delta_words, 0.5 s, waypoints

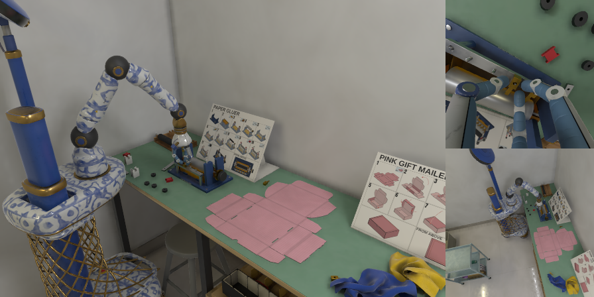R -231 816 1612, 0 100 1, -69 -1 73, 18, tips 0 -28 146, 10 6 147, -10 5 146. Base. Camera 915, -2 43 90, 100 6 0

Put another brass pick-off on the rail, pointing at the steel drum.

R up 75 away 1 open 1t500500500i500500500m501500500 B500500500
